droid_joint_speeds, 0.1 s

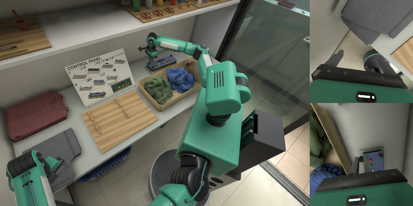R joints 89 70 -82 85 -91 97 -42, 589 -540 977, 0 0 -100, 84 -54 0, 15. L joints 117 64 -113 95 101 -90 29, 584 442 1021, 1 0 -100, 0 -100 0, 110. Torso joints 585. Base. Camera 180 417 1752, 20 -59 -78, -91 -40 6

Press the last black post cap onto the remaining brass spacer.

[0.01, 0.30, -0.02, -0.17, -0.01, -0.01, -0.48, 1.00, -0.01, 0.00, 0.00, 0.00, 0.00, 0.01, 0.00, 0.00, 0.005, 0.000, 0.000, 0.00]
